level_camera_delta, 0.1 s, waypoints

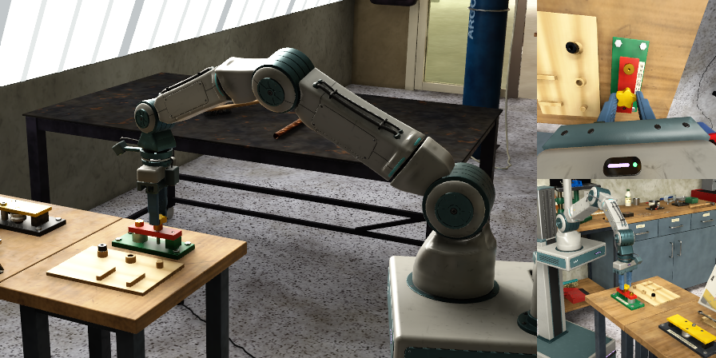R -231 659 1818, 0 100 0, 26 0 97, 34. Camera 734, 0 30 95, 100 -1 0

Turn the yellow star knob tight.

R500500501500501500521
